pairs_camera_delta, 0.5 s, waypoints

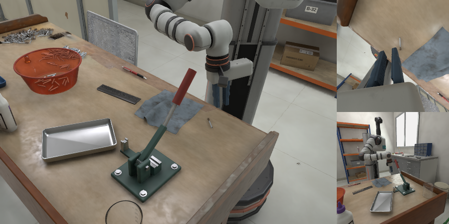R 152 -29 836, 11 85 52, -95 25 -20, 19. Camera 578, 4 -78 -62

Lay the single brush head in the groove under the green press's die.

position x=-24 y=+10 z=+43 rotation rx=+6.7 ry=+2.6 rz=+12.5 grip=-3
